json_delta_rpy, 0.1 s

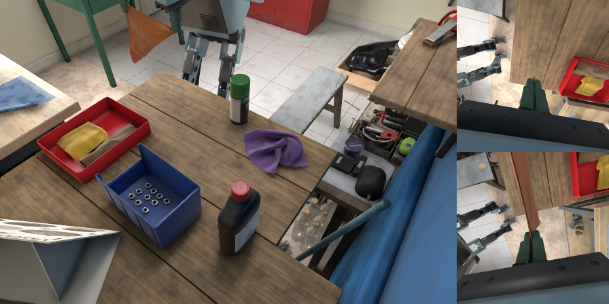R 422 -80 294, 3 11 -99, 96 -27 0, 3. L 483 145 295, -2 -11 -99, 96 -26 1, 2. Base. Camera 1273 636 750, -61 -25 -75, -37 93 -1

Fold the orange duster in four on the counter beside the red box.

{"right": {"position": {"x": -0.3, "y": -1.2, "z": 0.0}, "grip": 0.05}}
